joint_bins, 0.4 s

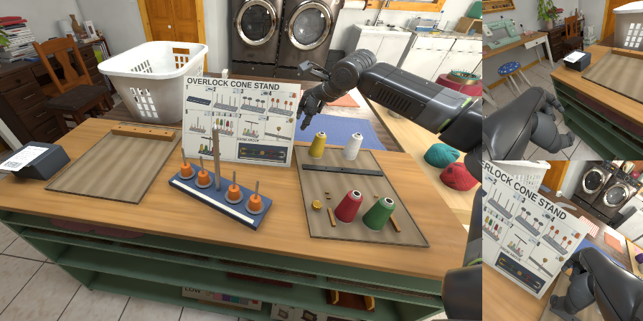R joints 110 67 -97 83 79 -63 46, 587 -438 1003, 6 19 -98, 93 -38 -1, 32, tips 15 15 125, 15 79 125, 6 44 74, -10 40 66, -21 39 60. L joints 76 91 -75 119 63 -47 78, 468 391 932, 24 -40 -88, -87 -50 0, 26, tips 15 -19 124, 15 -75 126, 7 -43 74, -10 -41 66, -21 -39 60. Torso joints 241. Base. Head -22 36. Camera 117 -32 1337, 69 -30 -66, -37 -93 3

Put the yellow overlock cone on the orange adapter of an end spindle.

118 131 116 91 128 151 136 85 128 128 128 128 128 128 128 128 128 128 128 128 128 128 128 128 128 128 128 128 128 128 70 128 128 128 128 128 128 128 128 128 128 128 128 128 128 128 128 128 128 128 128 128
